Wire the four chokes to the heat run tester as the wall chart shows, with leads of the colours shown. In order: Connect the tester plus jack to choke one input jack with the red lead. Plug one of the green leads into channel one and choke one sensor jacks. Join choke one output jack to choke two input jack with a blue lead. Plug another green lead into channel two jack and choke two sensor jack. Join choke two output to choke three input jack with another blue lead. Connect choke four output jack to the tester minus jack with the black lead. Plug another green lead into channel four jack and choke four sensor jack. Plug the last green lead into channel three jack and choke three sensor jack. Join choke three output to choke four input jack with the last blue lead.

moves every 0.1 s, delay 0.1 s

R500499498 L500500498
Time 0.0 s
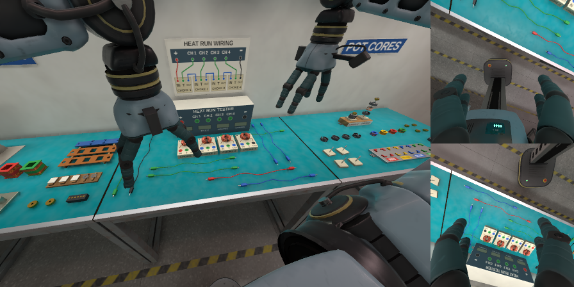C540 R561541347500600500416500445112t519434631i519566631m481566631r481434631e596507282 L475550299500600500584500555112t519566631i519434631m481434631r481566631e422509245 E467541

R500496498 L499497498
R500490498e500491501 L499490498e501491501
R499480498e499482501 L499480498e501482501
R499472498e499474501 L500472498e502475501
R499468498e498472502 L500468498e502472500
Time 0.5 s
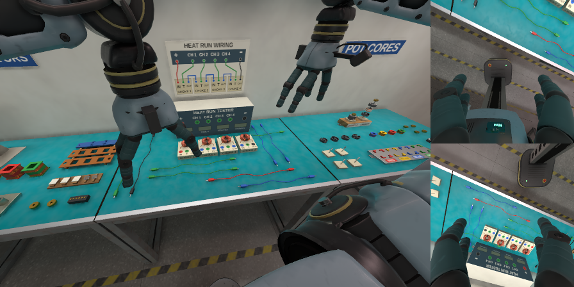C540 R561541347500600500416500445112t519434631i519566631m481566631r481434631e596508282 L475550299500600500584500555112t519566631i519434631m481434631r481566631e422510245 E467541

R500469498e499472501 L500469498e502472501
R500474499e500473501 L500474499e500473501
R500482499e502478500 L500482499e499478501
hold
hold
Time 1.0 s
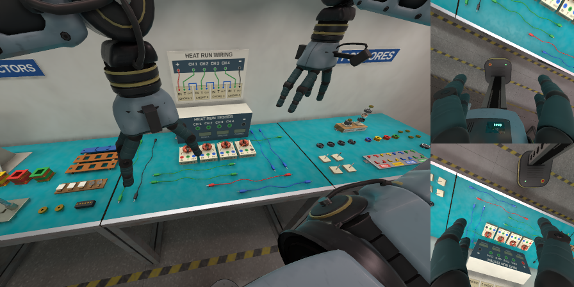C540 R561541347500600500416500445112t519434631i519566631m481566631r481434631e595508282 L475550299500600500584500555112t519566631i519434631m481434631r481566631e423509245 E467541

hold
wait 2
L502501498500499498500
L508504497499497495500
L518508496498494489500
L530512495495490482500e495508505
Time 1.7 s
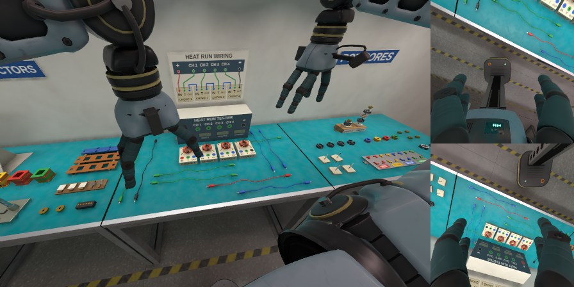C540 R561541347500600500416500445112t519434631i519566631m481566631r481434631e596507282 L477551299503600499583498556112t519566631i519434631m481434631r481566631e422510246 E467541

L542514492492485474500e492511505
L552513490488479467500e490514506
L561508489482473461500e487519508
L567500489474466457500e485523509
L568489493465459453500e484527510
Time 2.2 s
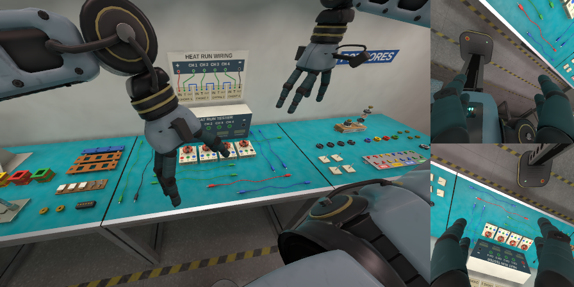C540 R561541347500600500416500445112t519434631i519566631m481566631r481434631e596507282 L495556296538592492564480574112t519566631i519434631m481434631r481566631e419514247 E467541

L564479501455452451500e482531509
L554472513445447450500e481534509
L540471528436444451500
L521478545428441452500
L502494558421440454500
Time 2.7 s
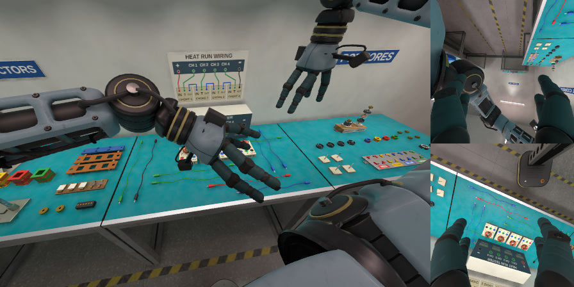C540 R561541347500600500416500445112t519434631i519566631m481566631r481434631e596507282 L522547299592539497496518598112t519566631i519434631m481434631r481566631e412525251 E467541

L483517565416440456500
L467545563415440460500
L455572553416440465500
L448593536419441472500
L446608512423443479500
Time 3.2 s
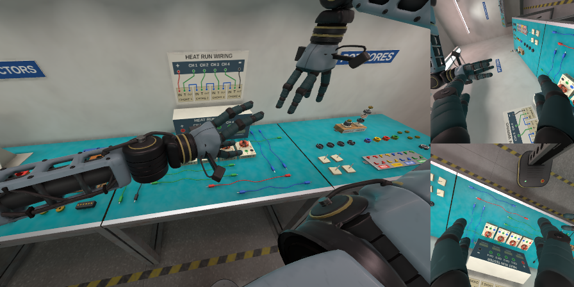C540 R561542347500600500416500445112t519434631i519566631m481566631r481434631e596507282 L516554325583511555485599503112t519566631i519434631m481434631r481566631e406543253 E467541

L447614487426446487500
L449613462430450494500e499540497
L453604441435454500500e500537496
L458590426441460505500e501536495
L462573419447466509500e503531495
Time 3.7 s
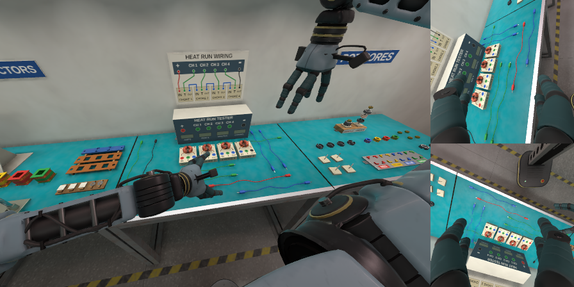C540 R561541347500600500416500445112t519434631i519566631m481566631r481434631e596507282 L493600321539567564537552423112t519566631i519434631m481434631r481566631e404561251 E467541

L467556418453472512500e503527495
L471541423459478513500e505524496
L475528432466483513500e504521496
L480518445473488512500e504515498
L485511459480492510500e504511499
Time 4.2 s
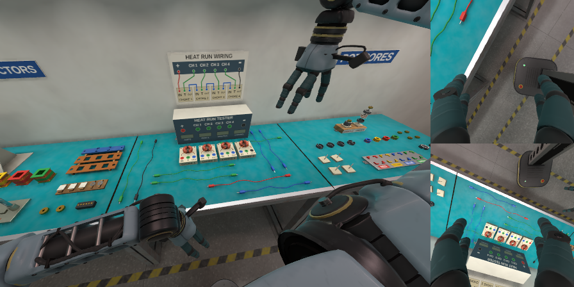C540 R561541347500600500416500445112t519434631i519566631m481566631r481434631e596507282 L478625287508599515567505426112t519566631i519434631m481434631r481566631e404574248 E467541

L490505473487495507500e504507500
L495502485
hold
hold
hold
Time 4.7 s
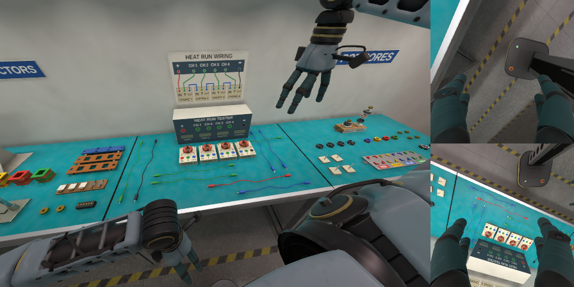C540 R561542347500600500416500445112t519434631i519566631m481566631r481434631e596507282 L475628278500600500571500429112t519566631i519434631m481434631r481566631e405576248 E467541

hold
hold
hold
L499499498
hold
hold
L499500498
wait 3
R499501499
R498509502499503498500e501504508
R495525507498508496500e503511518
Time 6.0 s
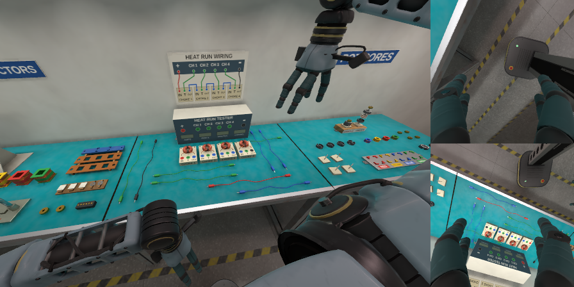C540 R561542347500600500416500446112t519434631i519566631m481566631r481434631e596507283 L475628278500600500571500429112t519566631i519434631m481434631r481566631e405576248 E467541

R492545512496514494500e505521530
R487566516496520492500e507533541
R483584516497525490500e508546548
R479598512499530490500e509560549
R476606505502535493500e509574545
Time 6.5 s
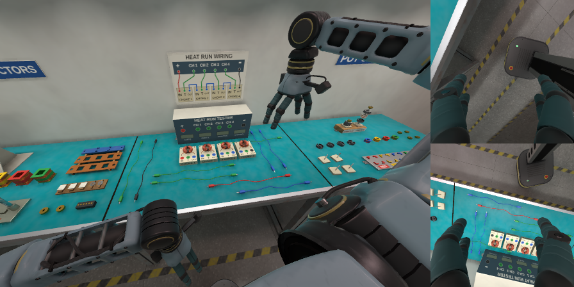C540 R558562353509599494407506464112t519434631i519566631m481566631r481434631e598517295 L475627278500600500571500429112t519566631i519434631m481434631r481566631e405576248 E467541

R473608496505540496500e509584535
R472604487508543500500e509590521
R472595480509546503500e509590506 Le499501500
R474582476510547505500e508585493
R479567475509545507500e506575483
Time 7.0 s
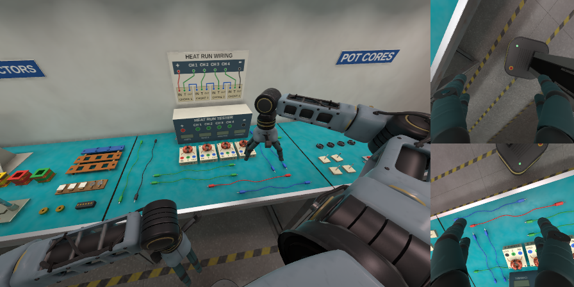C540 R547605351511599493403512520112t519434631i519566631m481566631r481434631e601549308 L475627277500600500571500429112t519566631i519434631m481434631r481566631e405576247 E467541

R485551477507540507500e505560478
R491535482505533506500e504545478
R494521487504522504500e502528484
R497511493502512502500e501515491
R498504496501505501500
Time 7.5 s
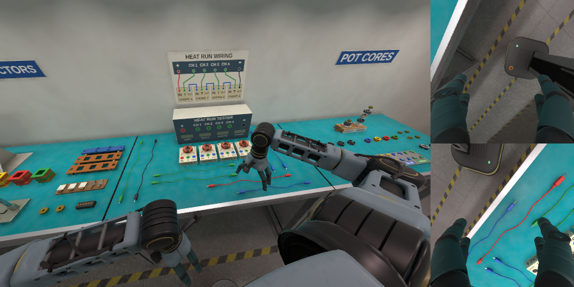C540 R541626344501600499426501568112t519434631i519566631m481566631r481434631e603573301 L475627277500600500571500430112t519566631i519434631m481434631r481566631e405576248 E467541

hold
hold
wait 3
R500499498
R500498497
hold
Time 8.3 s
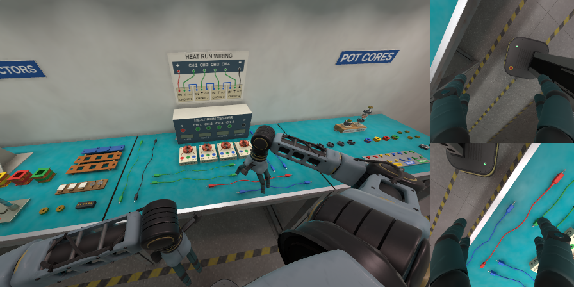C540 R540627343500600500429500571112t519434631i519566631m481566631r481434631e603575300 L475627277500600500571500429112t519566631i519434631m481434631r481566631e405576248 E467541

hold
hold
E501501
E516506
E545517
E577528
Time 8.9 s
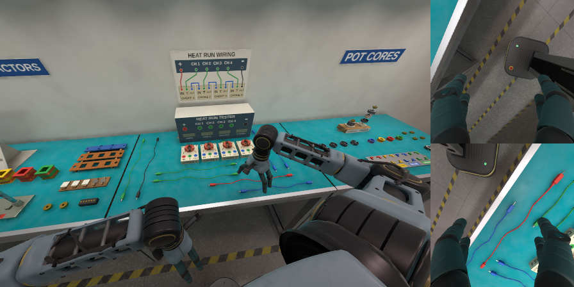C541 R544627342500600500432500573112t519434631i519566631m481566631r481434631e606575296 L477627278500600500568500427112t519566631i519434631m481434631r481566631e405576251 E469541

E600537
E603538
E586532
E553520
hold
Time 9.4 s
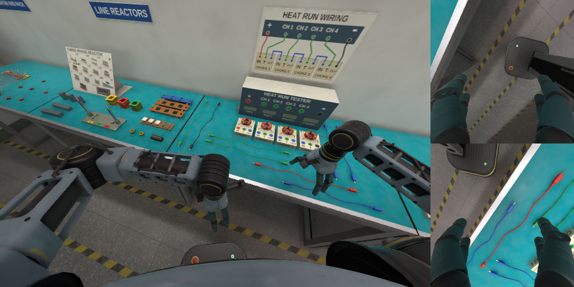C551 R591623311500600500474500596112t519434631i519566631m481566631r481434631e625571243 L502624287500600500527500404112t519566631i519434631m481434631r481566631e426572296 E497552

hold
hold
hold
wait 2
R500516499t500507500i500493500m500493500r500507500 L500516499t500493500i500507500m500507500r500493500
R500534499t500512500i500488500m500488500r500512500 L500533499t500488500i500512500m500512500r500488500
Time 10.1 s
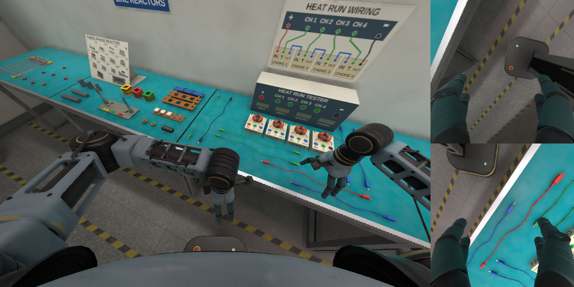C552 R596623307500600500479500598112t519434631i519566631m481566631r481434631e625571236 L505623287500600500522500402112t519566631i519434631m481434631r481566631e430572300 E500553

R500547499t500511500i500489500m500489500r500511500 L500546498t500488500i500512500m500512500r500488500
R499548499t500511500i500489500m500489500r500511500 L499548498500500500500t500489500i500511500m500511500r500489500
R499534499t500511500i500489500m500489500r500511500 L498535498t500489500i500511500m500511500r500489500
R498518498t500511500i500489500m500489500r500511500 Lt500489500i500511500m500511500r500489500
Rt500511500i500490500m500490500r500510500 Lt500489500i500511500m500511500r500489500
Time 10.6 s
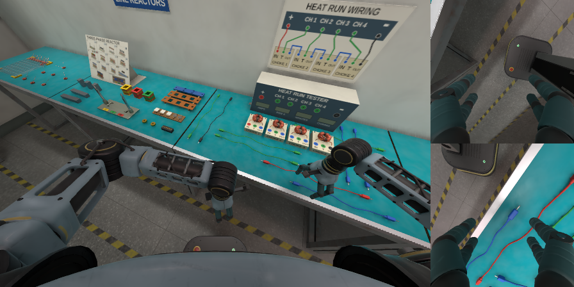C552 R596639307500600500479500598083t519451631i519550632m481550632r481450632e624574236 L506639287500600500522500402083t519549631i519450631m481450631r481550631e430579297 E500553

Rt500511500i500490500m500490500r500510500 L499501499t500489500i500511500m500511500r500489500
Rt500511500i500489500m500489500r500511500 Lt500489500i500511500m500511500r500489500
Rt500512500i500489500m500489500r500511500 Lt500488500i500511500m500511500r500489500
Rt500512499i500489499m500489499r500511499 Lt500488500i500512500m500512500r500488500
Rt500511499i500488499m500488499r500512499 Lt500489500i500512500m500512500r500488500 B503500497
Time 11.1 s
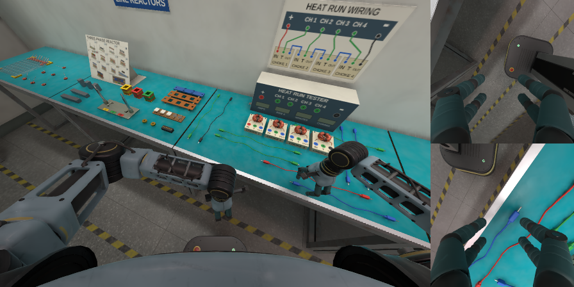C552 R596641307500600500479500598050t519469632i519535632m481535632r481465632e624575236 L505641287500600500522500402050t519531631i519466632m481466632r481534632e430579297 E500553

Rt500506500i500488500m500488500r500512500 Lt500494500i500511500m500511500r500489500 B510500488
Rt500504500i500495500m500495500r500505500 Lt500496499i500506499m500506499r500494499 B519499475
Ri500495500m500495500r500505500 Lt500495498i500506498m500506498r500494498 B529498463
Rt500504499i500494498m500494498r500506498 Lt500499500i500502500m500502500r500498500 B537497452
Rt500510497i500486495m500486495r500514495 Li500501500m500501500r500499500 B544496443
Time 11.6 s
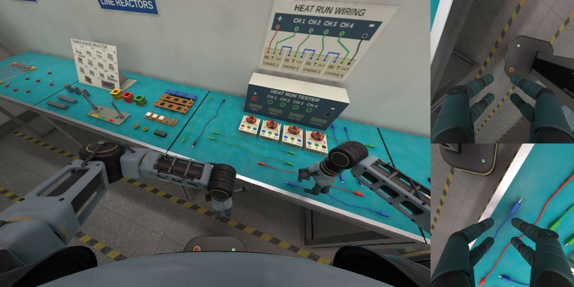C552 R596641307500600500479500598026t519480631i519522631m481522631r481478631e625575237 L506641287500600500522500402023t519519630i519480631m481480631r481520631e432579302 E500553

Rt500499500i500499500m500499500r500501500 B550496436
Rt500497501 B554495432
B555495429
Rt500498501 B556494428
B555495429
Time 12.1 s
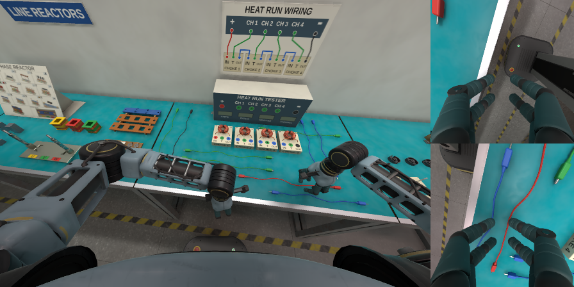C552 R596641307500600500479500598021t519481631i519518630m481518630r481482630e624575236 L506641287500600500522500402024t519520631i519480631m481480631r481520631e430579297 E500553

B552495433
B547496439
B541496447
B533497457
B525498468
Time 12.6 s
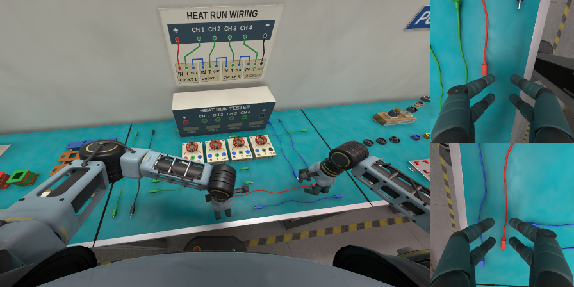C552 R596641306500600500479500598023t519480631i519519631m481519631r481481631e624575235 L505641286500600500522500402024t519520631i519480631m481480631r481520631e431579298 E500553

B516500480
B506500491
hold
hold
hold
